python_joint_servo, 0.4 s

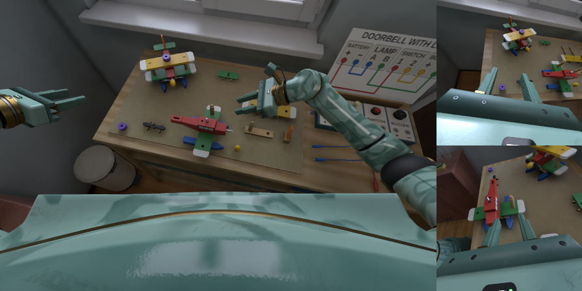R joints 33 34 -43 95 -113 66 -72, 465 -74 942, 14 80 -58, 98 -17 0, 38. L joints 102 102 -123 123 -109 17 -5, 421 396 1040, 75 -34 -57, -42 -91 1, 50. Torso joints 406. Base. Camera 104 0 1420, 41 0 -91, 0 -100 0
right.servo_j([0.570, 0.598, -0.742, 1.659, -1.972, 1.152, -1.257])
right.gripper.move(0.038)
left.servo_j([1.785, 1.774, -2.148, 2.143, -1.897, 0.298, -0.092])
left.gripper.move(0.050)
torso.move(0.406)
base.move(0.000, 0.000, 0.000)

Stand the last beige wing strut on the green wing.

right.servo_j([0.426, 0.735, -0.672, 1.608, -1.779, 1.131, -1.524])
left.servo_j([1.785, 1.773, -2.148, 2.142, -1.895, 0.298, -0.094])
